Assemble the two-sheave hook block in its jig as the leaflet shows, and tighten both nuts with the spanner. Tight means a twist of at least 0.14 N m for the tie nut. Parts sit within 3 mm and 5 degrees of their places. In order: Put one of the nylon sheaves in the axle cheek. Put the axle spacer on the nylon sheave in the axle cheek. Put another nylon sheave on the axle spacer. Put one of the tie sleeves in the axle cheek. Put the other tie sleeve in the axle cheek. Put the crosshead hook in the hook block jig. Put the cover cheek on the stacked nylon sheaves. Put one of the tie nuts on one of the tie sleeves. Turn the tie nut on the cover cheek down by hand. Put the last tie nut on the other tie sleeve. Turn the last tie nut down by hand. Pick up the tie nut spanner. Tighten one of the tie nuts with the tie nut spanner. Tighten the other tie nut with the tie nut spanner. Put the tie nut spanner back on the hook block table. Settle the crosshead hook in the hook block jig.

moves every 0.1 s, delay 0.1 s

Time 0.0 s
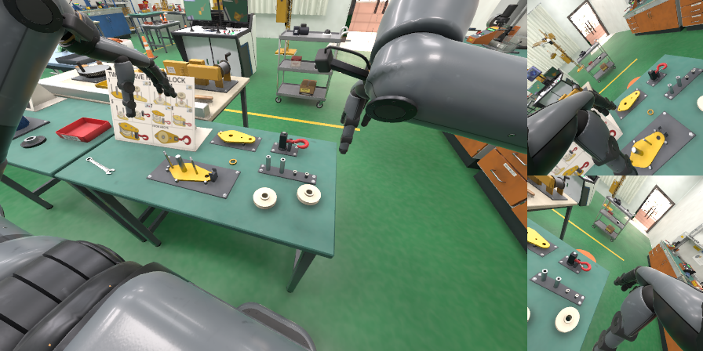C547 R551553334500600500542500591096t517487622i529606624m506607625r482607621e613527259 L436545357499600500459500409096t517513622i529394623m506393625r482393621e385558282

hold
R500498500 L500498500
R500493500e500493500 L500493500e500493500
R500486500e500486500 L500486500e500486500
R500480499e500481500 L500480499e500480500
R500475499e500478500 L500475499e500477502
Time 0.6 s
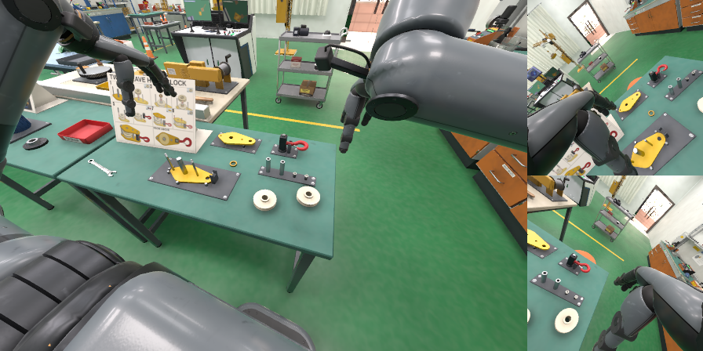C547 R551552334500600500542500591096t517487622i529606624m506607625r482607621e613527259 L436544357499600500459500409096t517513622i529394623m506393625r482393621e385557282

R500474500e499477500 L500473500e500476502
R500478500e500480500 L500478500e500479501
R501482500e501482500 L500483500e500482499
R500480500e500479500 L500481500e500480499
R500479500e500478500 L501479500e500479500
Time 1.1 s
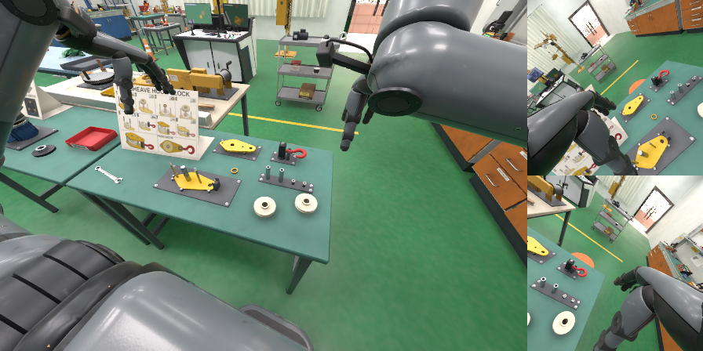C547 R551551334500600500542500591096t517487622i529606624m506607625r482607621e612527259 L436543357499600500459500409096t517513622i529394623m506393625r482393621e385557282

R500479500e500478500 L501478500e500479500
R500478500e500478500 L500478500e500478500
R500478500e500478500 L500478500e500478500
R500478500e500478500 L500478499e500478500
R500479499e500479500 L500479499e500479499
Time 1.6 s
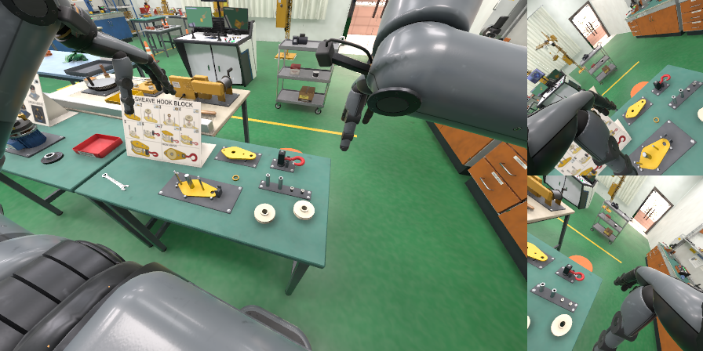C547 R551551334500600500542500591096t517487622i529606624m506607625r482607621e612527259 L436543357499600500459500409096t517513622i529394623m506393625r482393621e385557282

R500480499e500479500 L500480500e500480499
R500484500e501481500 L500483500e500482498
R501490500e501486500 L500490500e499488499
Le500494499
R500499500 L500499500
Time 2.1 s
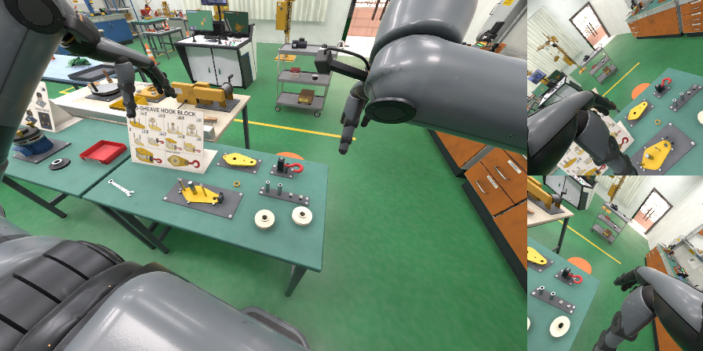C547 R551553334500600500542500591096t517487622i529606623m506607625r482607621e613528259 L436546357499600500459500409096t517513622i529394623m506393625r482393621e385558282

hold
hold
hold
B500500501
B500500504
B500500511
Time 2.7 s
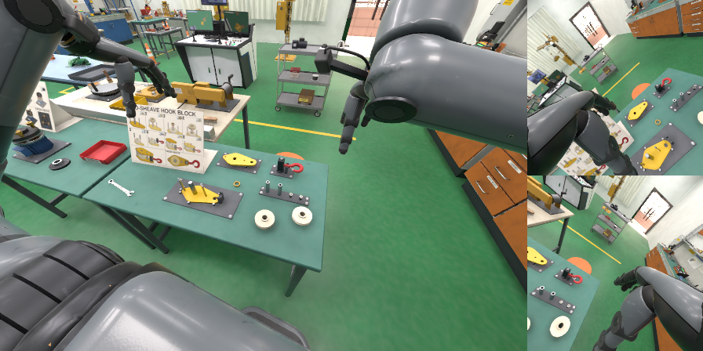C547 R551553334500600500542500591096t517487622i529606623m506607625r482607621e613527259 L436545357499600500459500409096t517513622i529394623m506393625r482393621e385558282

R500500500 B500500520
B500500528
L498500500 B500500534
B500500539
R499500500 L499500499 B500500545
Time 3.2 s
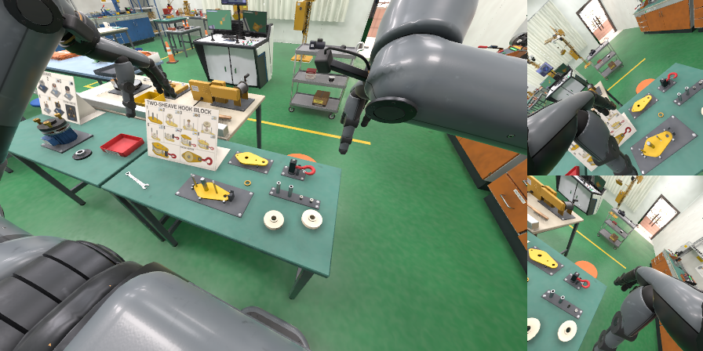C547 R551553334500600500542500591096t517487622i529606623m506607625r482607621e613527259 L436545357499600500459500409096t517513622i529394623m506393625r482393621e385558282

B500500551
R499499500 B500500558
B500500563
B500500568
L499500499 B500500571
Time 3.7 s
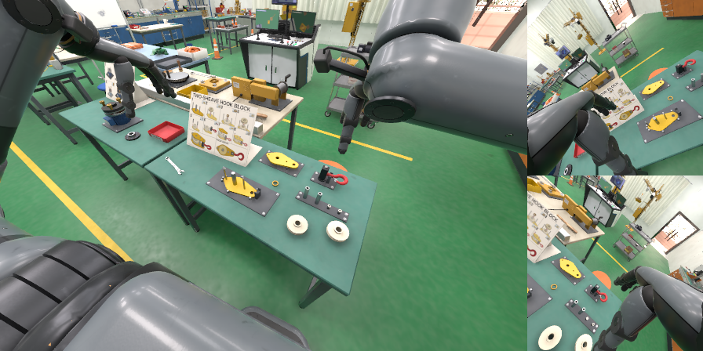C547 R550553334500600500542500591096t517487622i529606623m506607625r482607621e613527259 L435545357499600500459500409096t517513622i529394623m506393625r482393621e385558281

L499499499 B500500575
R500500500 B500500579
B500500582
B500500584
B500500586
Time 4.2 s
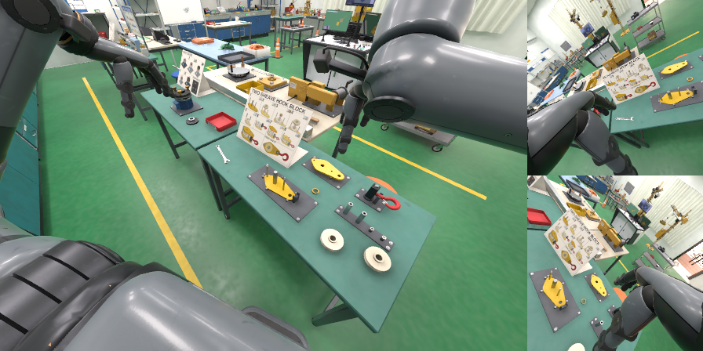C547 R550553334500600500542500591096t517487622i529606623m506607625r482607621e612527259 L435545357499600500459500409096t517513622i529394623m506393625r482393621e385558281

B500500587
L500500499 B500500587
B500500586
B500500586
B500500584
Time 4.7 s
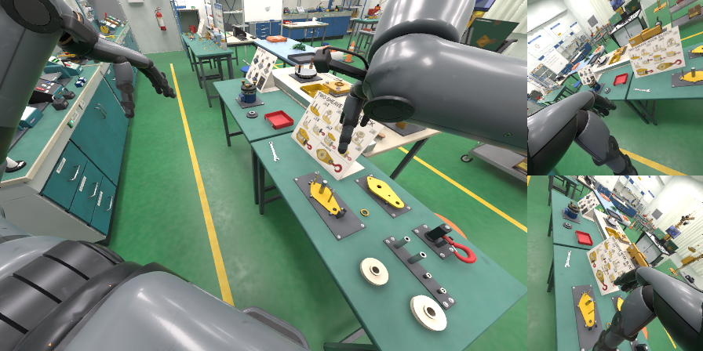C547 R550553334500600500542500591096t517487622i529606623m506607625r482607621e612527259 L435545357499600500459500409096t517513622i529394623m506393625r482393621e385558281

B500500582
B500500580
B500500577
B500500572
B500500568
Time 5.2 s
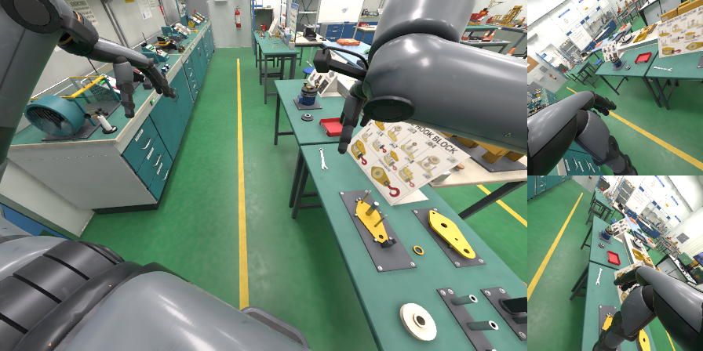C547 R550553334500600500542500591096t517487622i529606623m506607625r482607621e613527259 L435545357499600500459500409096t517513622i529394623m506393625r482393621e385558281

L501499500 B500500563
B500500558
B500500551
R501500499 L501500500 B500500546
B500500540
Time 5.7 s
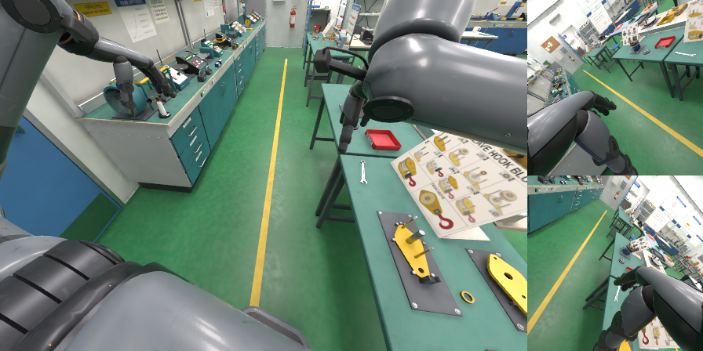C547 R550553334500600500542500591096t517487622i529606624m506607625r482607621e613527259 L435545357500600500459500409096t517513622i529394623m506393625r482393621e385558281

B500500533
B500500526
L501500500 B500500519
B500500513
R502500499 L502500500
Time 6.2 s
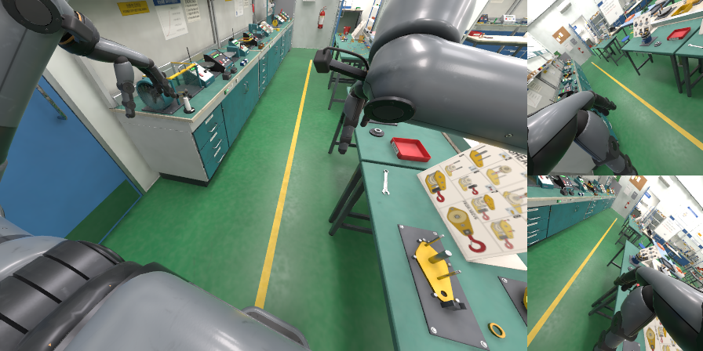C547 R551553334500600500542500591096t517487622i529606623m506607625r482607621e613527259 L435545357499600500459500409096t517513622i529394623m506393625r482393621e385558281

B504500501
B512500499
B521500499
B530500499
B538500499
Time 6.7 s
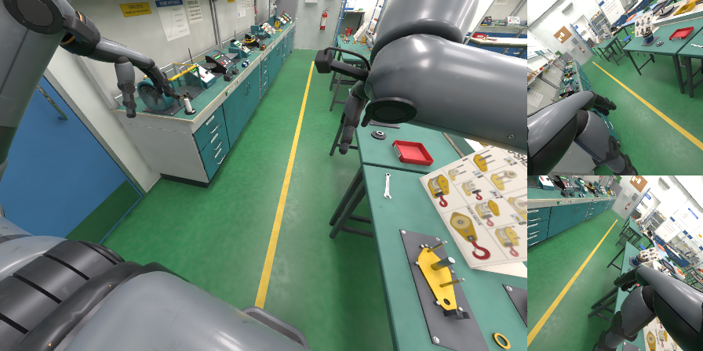C547 R551553334500600501542500591096t517487622i529606624m506607625r482607621e613528259 L436545357499600501459501409096t517513622i529394623m506393625r482393621e386558282

R501501503 B547500500
B553500500
B559500500
B564500500
L501500502 B567500500
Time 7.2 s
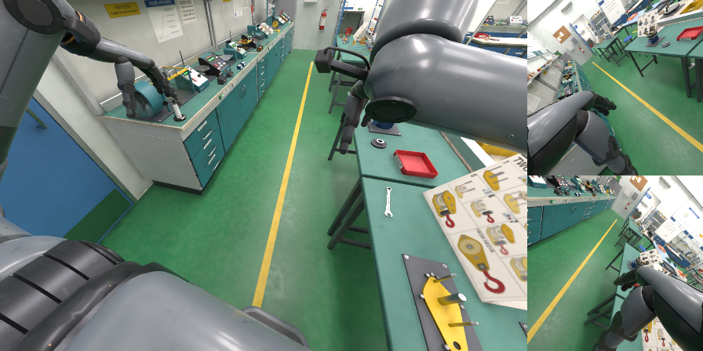C547 R551553334500600500542500591096t517487622i529606623m506607625r482607621e613527259 L436545357499600501459500409096t517513622i529394623m506393625r482393621e385558282

B570500500
B570500500
B570500500
B569500500
B567500500
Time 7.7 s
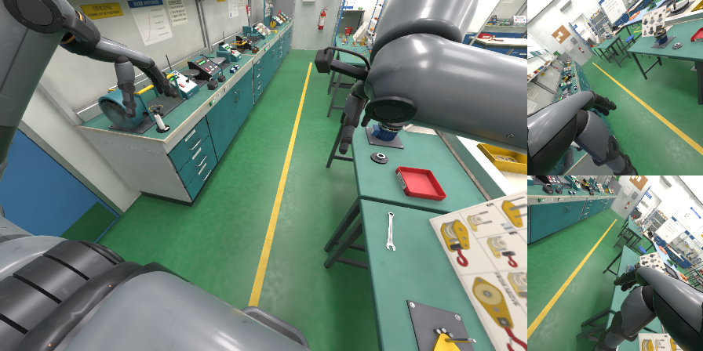C547 R551553334500600500542500591096t517487622i529606623m506607625r482607621e613527259 L436545357499600500459500409096t517513622i529394623m506393625r482393621e385558282

B563500500
B558500500
B552500501
B545500501
B537500500
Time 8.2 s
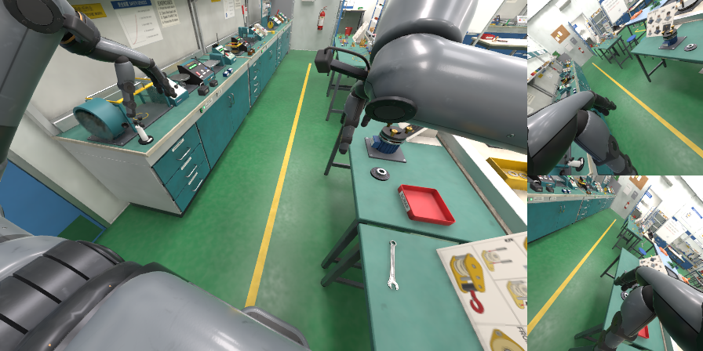C547 R551553334500600500542500591096t517487622i529606624m506607625r482607621e612527258 L436545357499600500459500409096t517513622i529394623m506393625r482393621e385558281

B529500500
B520500500
B510500500
B503500498
B500500493
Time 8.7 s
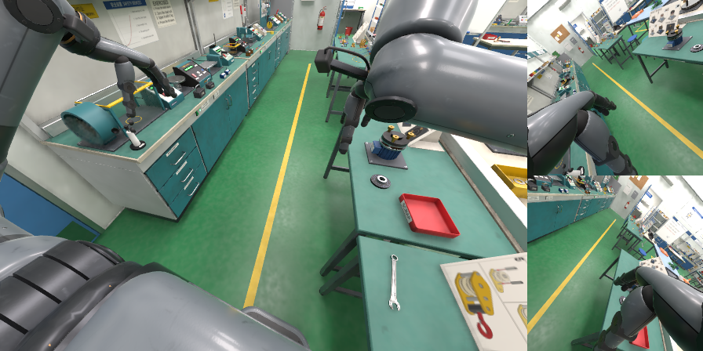C547 R551553334500600500542500591096t517487622i529606623m506607625r482607621e612527258 L436545357499600500459500409096t517513622i529394623m506393625r482393621e385558281

B500500486
B500500477
B500500469
R503501501 B500500462
L502499499 B500500456
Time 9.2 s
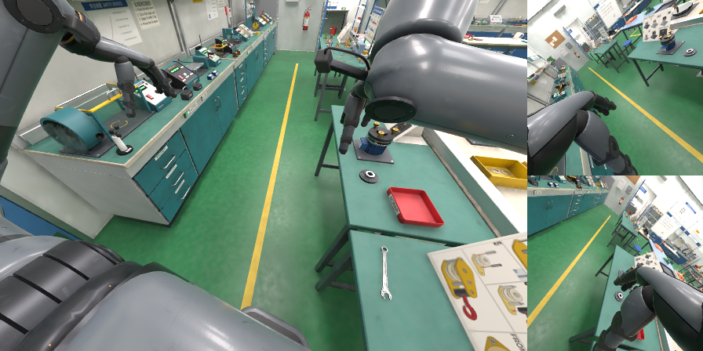C547 R551553334500600500542500591096t517487622i529606623m506607625r482607621e613527258 L436545357499600500459500409096t517513622i529394623m506393625r482393621e385558281

L501499499 B500500450
R500499498 B500500444
B500500438
R501500500 B500500433
L502500500 B500500428
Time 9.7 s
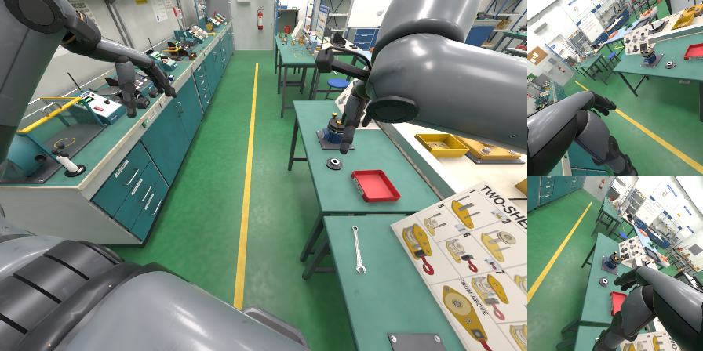C547 R551553334500600500542500591096t517487622i529606623m506607625r482607621e613527258 L436545358499600500459500409096t517513622i529394623m506393625r482393621e386558282

B500500425
R501500499 B500500421
B500500419
B500500416
B500500414
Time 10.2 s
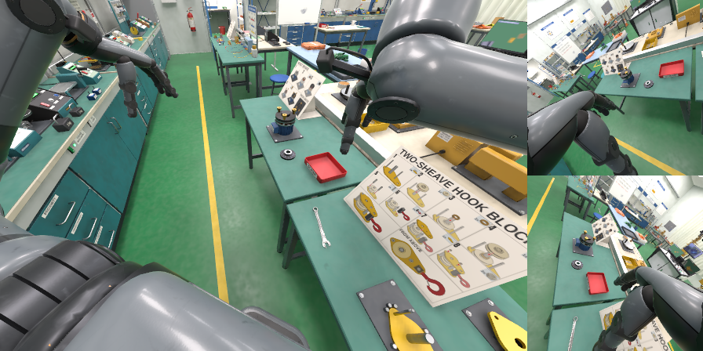C547 R551553334500600500542500591096t517487622i529606623m506607625r482607621e613528258 L436545358499600500459500409096t517513622i529394623m506393625r482393621e385558282

B500500413
B500500413
B500500415
B500500416
B500500418
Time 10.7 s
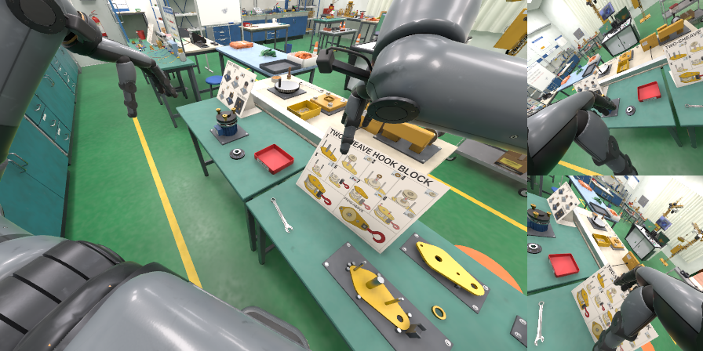C547 R551553334500600500542500591096t517487622i529606623m506607625r482607621e613528258 L436545358499600500459500409096t517513622i529394623m506393625r482393621e385558282

B500500421
B500500424
B500500428
B500500432
B500500438
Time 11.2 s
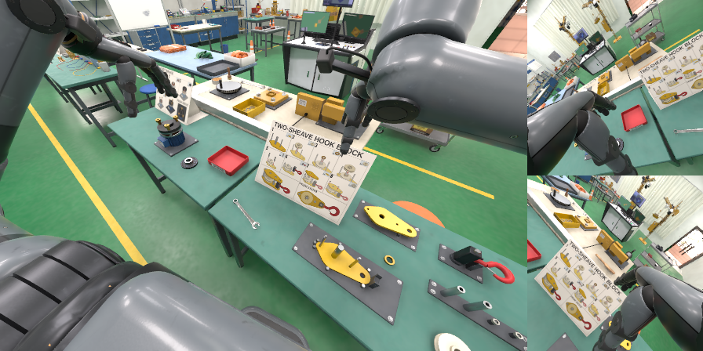C547 R551553334500600500542500591096t517487622i529606623m506607625r482607621e613528258 L436545358499600500459500409096t517513622i529394623m506393625r482393621e385558282

B500500444
R499500500 L499500499 B500500451
B500500456
B500500463
L499500500 B500500470
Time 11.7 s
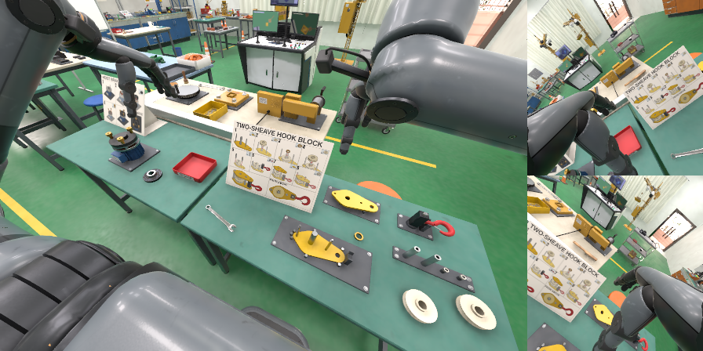C547 R551553334500600500542500591096t517487622i529606623m506607625r482607621e613528258 L436545357499600500459500409096t517513622i529394623m506393625r482393621e385558282

B500500478
R499499500 B500500485
R498499500 L498500499
hold
R499500500
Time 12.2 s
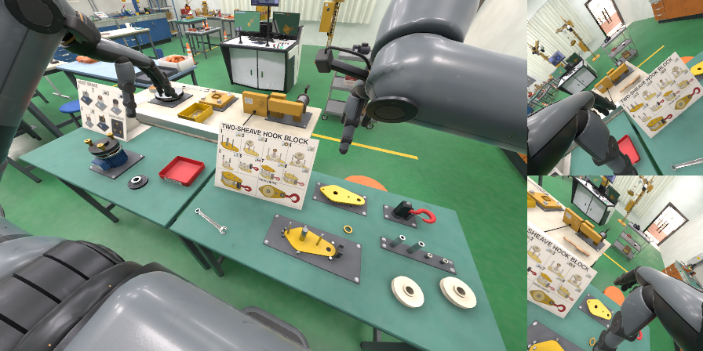C547 R551553334500600500542500591096t517487622i529606623m506607625r482607621e613527259 L436545357499600500459500409096t517513622i529394623m506393625r482393621e385558282

hold
hold
hold
hold
Rr500497501
Rr502477499
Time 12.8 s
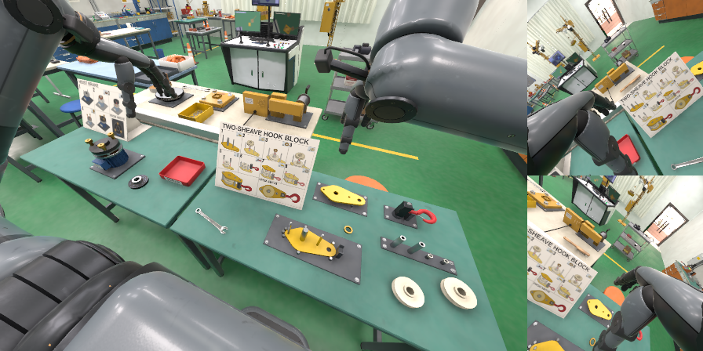C547 R551553334500600500542500591096t517487622i529606623m506607625r482607621e613527259 L436545357499600500459500409096t517513622i529394623m506393625r482393621e385558282

Rr505443481
Rr505439456
Rr503459450
hold
hold
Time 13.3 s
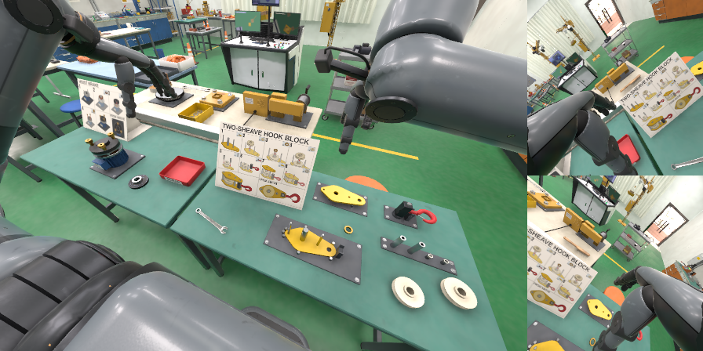C547 R551553334500600500542500591096t517487622i529606623m506607625r487540577e613527259 L436545357499600500459500409096t517513622i529394623m506393625r482393621e385558282

Rr500500495
Rr500501496
R501501500
R502503500499498501500
R504505500497496502500e504508498
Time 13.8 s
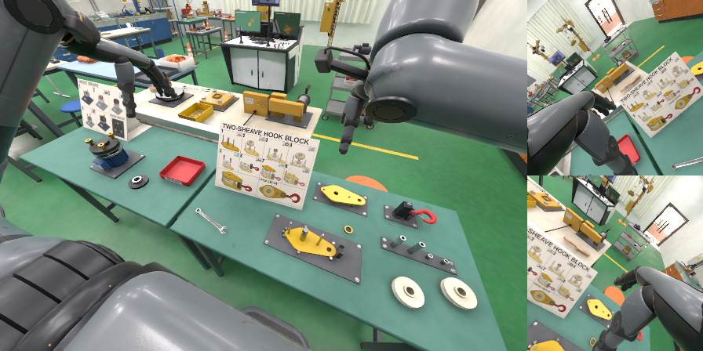C547 R551553334500600500541500591096t517487622i529606623m506607625r487540567e613528258 L436545357499600500459500409096t517513622i529394623m506393625r482393621e385558282

R507507501496495502500e505515499
R510510501495494503500e507518497
R513513501495492504500e508519494
R515515501494491505500e510524492
R518517501494490506500e510529491
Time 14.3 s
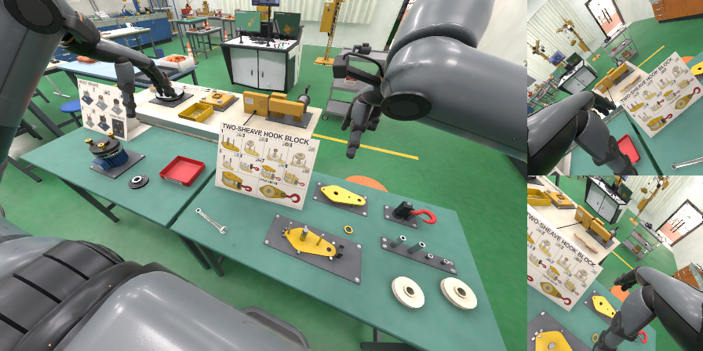C547 R556558334495599491530510595096t517487622i529606623m506607625r487540567e617538256 L436545357499600500459500409096t517513622i529394623m506393625r482393621e385558282

R521519501495489507500e510529488
R526522500495488507500e511531484 Le500501500
R530525498496488507500e510535481
R534527496497488508500e509535478
R536530494499488508500e508535474
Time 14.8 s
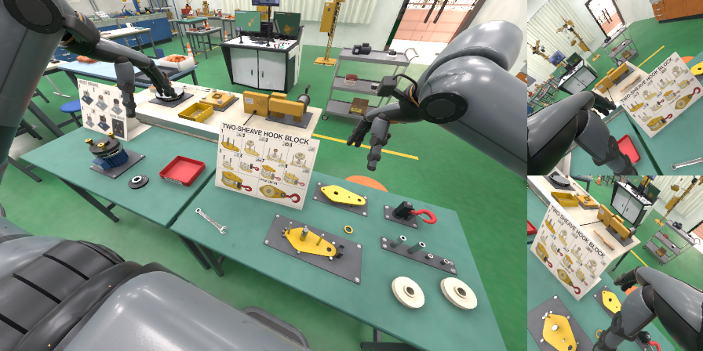C547 R569570333485597480507521598096t517487622i529606623m506607625r487540567e622555247 L436545357499600500459500409096t517513622i529394623m506393625r482393621e385558282

R540532492500488507500e507533471
R544534489502489507500e505532468
R546536486503490506500e504530463
R549538482504491505500e502527462
R550538478505492504500e500524461
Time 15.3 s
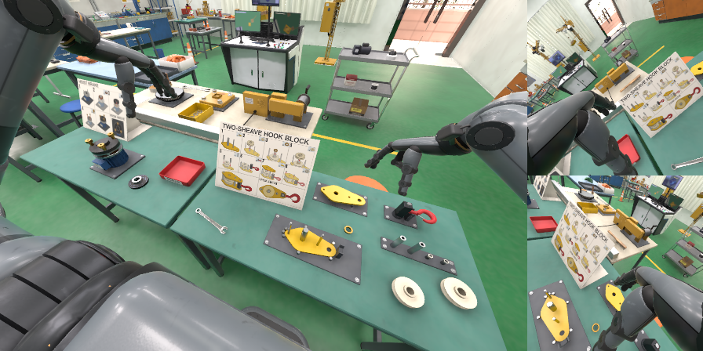C547 R591588327477595479484517597096t517487622i529606623m506607625r487540567e624572229 L436545357499600500459500409096t517513622i529394623m506393625r482393621e385558282

R550538474506493502500e498522459
R550538471507494500500e496519459
R550537467507494499500e495513459
R548535464506495497500e494509461
R546533462506496495500e493507462
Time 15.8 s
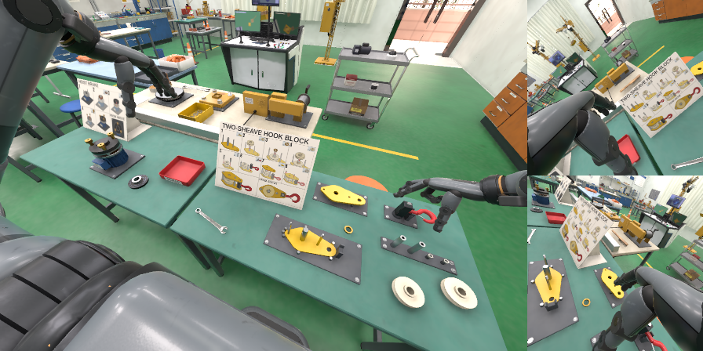C547 R618608311477597488472505596096t517487622i529606623m506607625r487540567e622581207 L436545357499600500459500409096t517513622i529394623m506393625r482393621e385558282

R543530460506497494500
R540526460505497494500
R537523461504497494500
R533520463503498493500e493496473
R528516467502498493500e494493476
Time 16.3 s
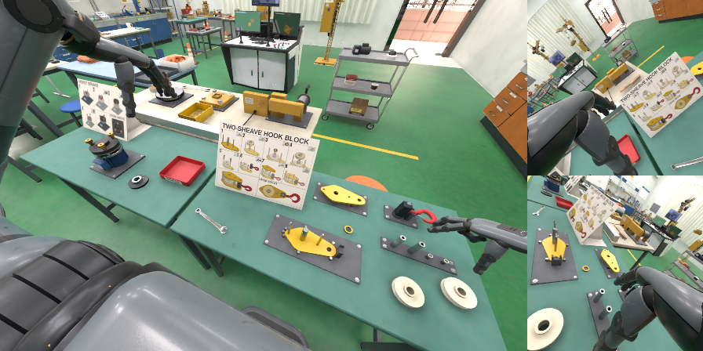C547 R640623290488599497467498594096t517487622i529606623m506607625r487540567e617582189 L436545357499600500459500409096t517513622i529394623m506393625r482393621e385558282

R524512470501498494500e495494481
R520510474501498494500e495495484
R516507479501499495500e496495486
R512505484501499496500
R508503490
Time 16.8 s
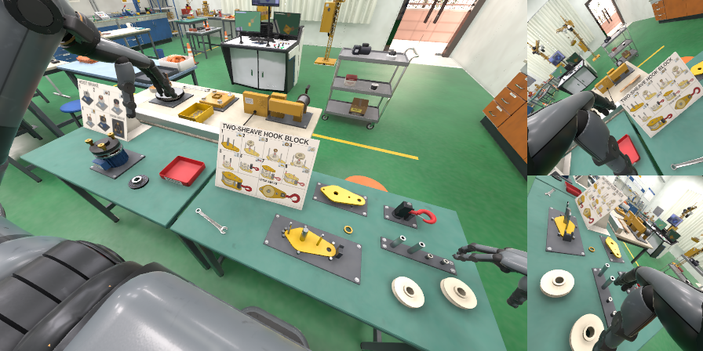C547 R651628276499600500464499593096t517487622i529606623m506607625r487540567e615579180 L436545357499600500459500409096t517513622i529394623m506393625r482393621e385558282

R503502495
hold
R500500500
hold
hold
R500510500
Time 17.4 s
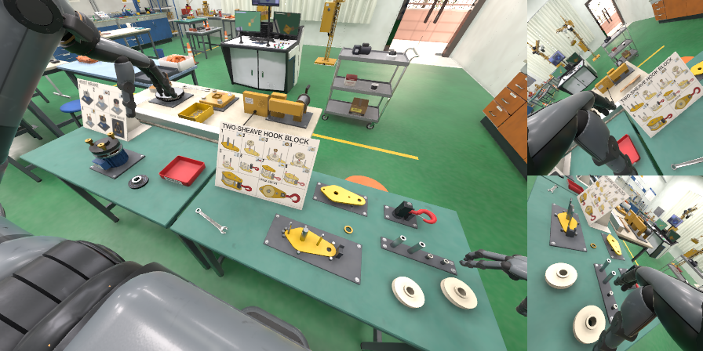C547 R653629274500600500463500593096t517487622i529606623m506607625r487540567e614579180 L436545357499600500459500409096t517513622i529394623m506393625r482393621e385558282

R500520500
R499523500
R500519501
R500511500
R500503500500500499500
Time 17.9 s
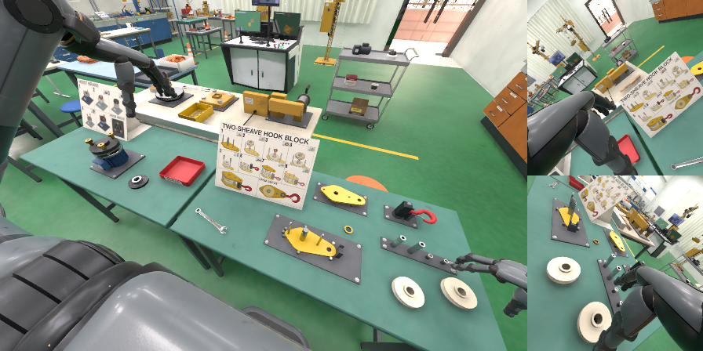C547 R652638274499600500463500593096t517487622i529606623m506607625r487540567e613583181 L436545357499600500459500409096t517513622i529394623m506393625r482393621e385558282

hold
hold
R500512497
R501525495
R501533496
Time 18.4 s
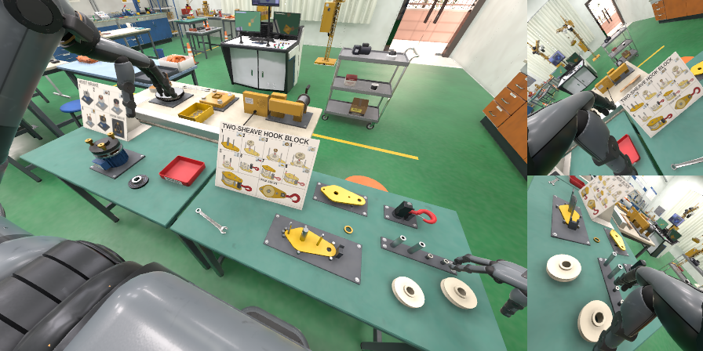C547 R653642273500600500463500593096t517487622i529606623m506607625r487540567e612585181 L436545357499600500459500409096t517513622i529394623m506393625r482393621e385558282

R501533498
R500529498
R500521500
R499512500
hold
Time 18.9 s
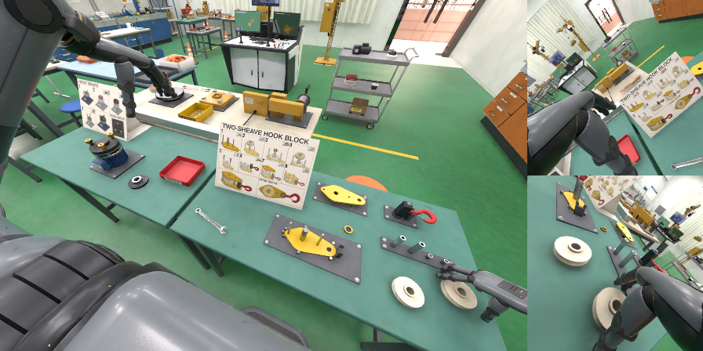C547 R653657273500600500463500593096t517487622i529606623m506607625r487540567e610590184 L436545357499600500459500409096t517513622i529394623m506393625r482393621e385558282

hold
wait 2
Rt500503501i500498501m500497500
Rt500505501i500496501m500495500
Rm500495500
Rt500503501i499495501m500495500
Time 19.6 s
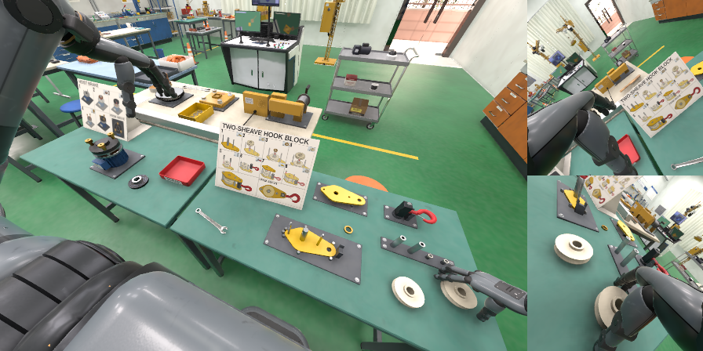C547 R653657273500600500463500593094t517492623i529602625m506603625r487540567e610590184 L436545357499600500459500409096t517513622i529394623m506393625r482393621e385558282

Rt500506501i499494500m500495500
Rt500507501m500495500
Rt500506500i500496500m500495500
Rt500503500i500496500m500495500
Rt500503500i500495500m500495500
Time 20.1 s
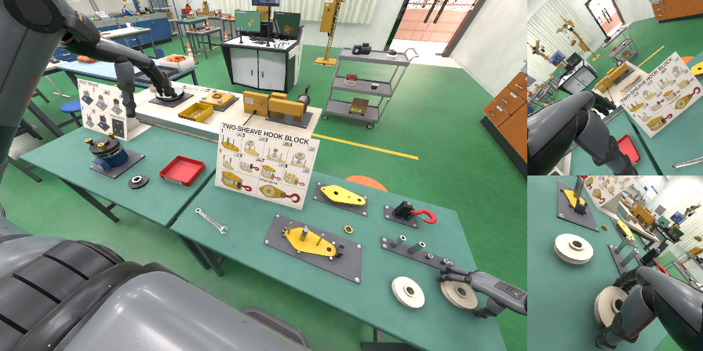C547 R653657272500600500463500593080t517499624i528595625m506596625r487540567e610590184 L436545357499600500459500409096t517513622i529394623m506393625r482393621e385558282

Rt500504500m500495500
Ri500496500m500495500
Rt500498500i500495500m500500501
Rt500507501i500496500m500496500
Rt501525500i499490500m500489499r500500498
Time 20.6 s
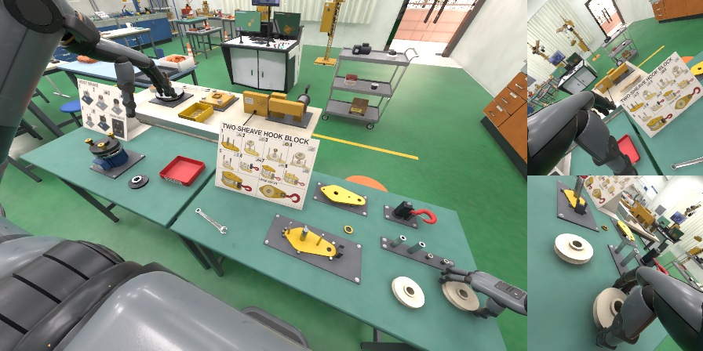C547 R653657272500600500463500593075t517499624i527589625m506592625r487540567e610590184 L436545357499600500459500409096t517513622i529394623m506393625r482393621e385558282

Rt502542496i499483500m500481497r500500497
Rt503545493i499480499m500479496
Ri498479499m500478496r500500497
Rr500500497
R500498500
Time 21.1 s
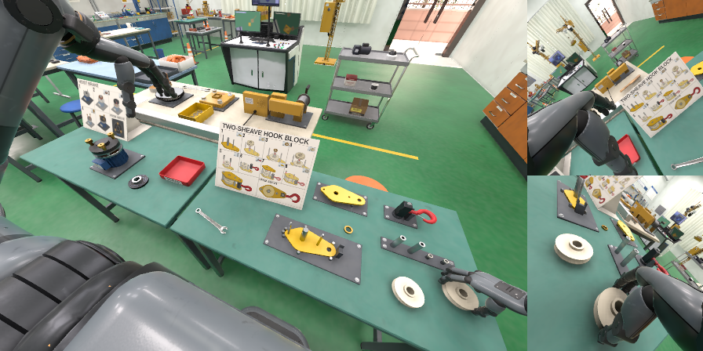C547 R653657272500600500463500593071t516503624i527589625m506592625r487540562e610590184 L436545357499600500459500409096t517513622i529394623m506393625r482393621e385558282

R501491500r500500497
R500483501
R494472504e505486493
R487462508500501500500r500501497
R481456513500502500500
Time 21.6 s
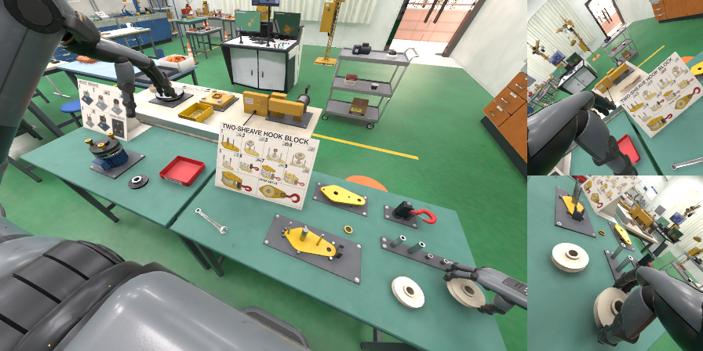C547 R650646274501600500464500593071t516503624i527589625m506592625r487541559e612585181 L436545357499600500459500409096t517513622i529394623m506393625r482393621e385558282

R474456517
R467461521500502501500
R462469522500503501500r500502499
R456480523500503500500
R452490523500503500500
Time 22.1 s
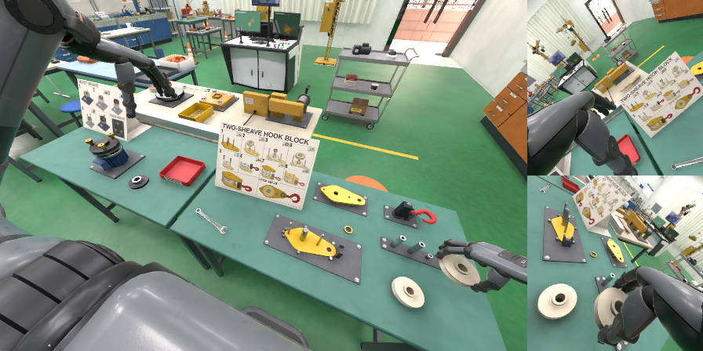C547 R632628285500600500468501595071t516503624i527589625m506592625r486543556e614580179 L436545357499600500459500409096t517513622i529394623m506393625r482393621e385558282

R450496523501503501500
R449498523501503501500
R449499524500504500500
R449499524500504500500
R449499523501503500500
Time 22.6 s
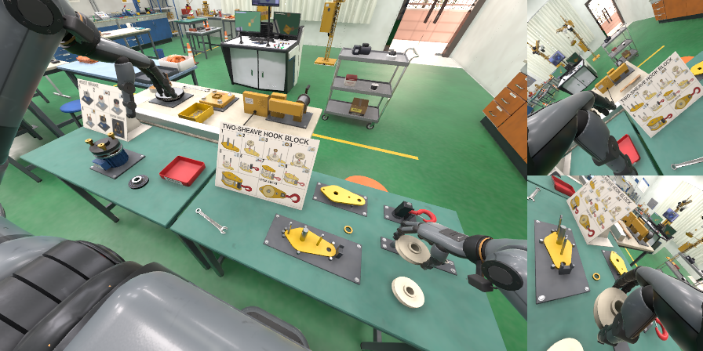C547 R605627298500600499475501597071t516503624i527589625m506592625r486543556e615585187 L436545357499600500459500409096t517513622i529394623m506393625r482393621e385558282

R449499523501503501500
R449499523501503501500
R449499523501503500500t505543493i498478499
R449500522500503500500
R449499522500503500500
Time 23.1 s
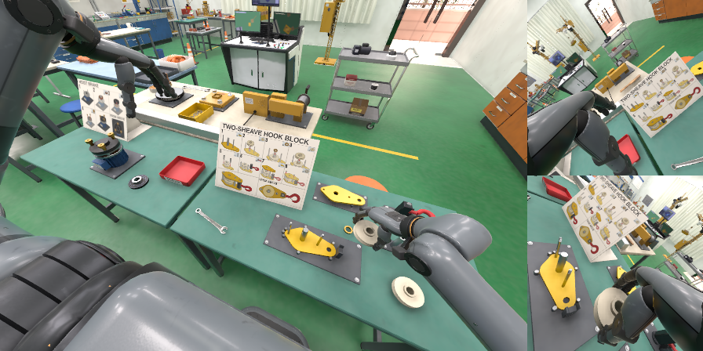C547 R578627311500600500481500598071t517503624i527589625m506592625r486543556e612597204 L436545357499600501459500409096t517513622i529394623m506393625r482393621e385558282

R449499522500503500500
R449499519501503500500
R447499511501503501500
R446500503500503501500
R452501496500503500500
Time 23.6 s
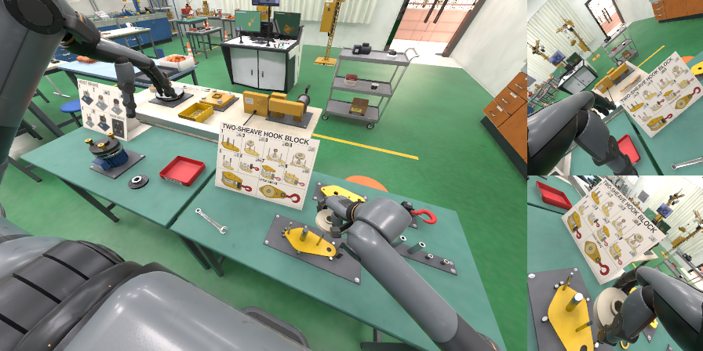C547 R550627319500600499487500599071t517503624i527589625m506592625r486543556e601607224 L436545357499600500459500409096t517513622i529394623m506393625r482393621e385558282

R461503493501502500500
R476510494
R491516497
R499512499
hold
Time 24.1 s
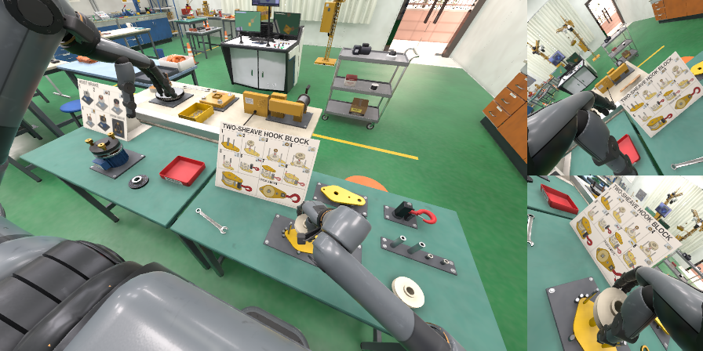C547 R539632317500600500488500599071t517503624i527589625m506592625r486543556e595611226 L436545357499600500459500409096t517513622i529394623m506393625r482393621e385558282

hold
hold
R501504501
R502508501
R502509501
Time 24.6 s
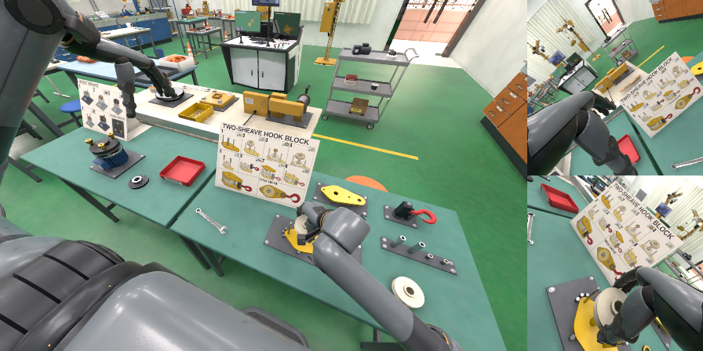C547 R539634318500600500488500599071t517503624i527589625m506592625r486543556e595611225 L436545357499600500459500409096t517513622i529394623m506393625r482393621e385558282

R501508500
R500507500
R500505500
R500503500
hold
